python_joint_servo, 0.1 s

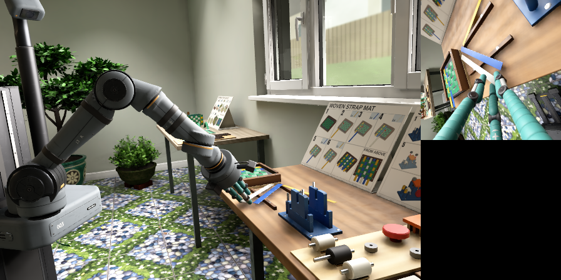R joints 37 -64 39 99 -95 -33 -70, 605 275 24, 24 65 -72, 68 -64 -35, 23. Torso joints 567. Base. Camera 809 -665 384, -30 94 -17, 95 29 -8
arm.servo_j([0.641, -1.111, 0.676, 1.726, -1.657, -0.583, -1.214])
arm.gripper.move(0.023)
torso.move(0.567)
base.move(0.000, 0.000, 0.000)

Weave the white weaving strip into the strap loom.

arm.servo_j([0.627, -1.083, 0.649, 1.734, -1.690, -0.600, -1.178])
arm.gripper.move(0.020)
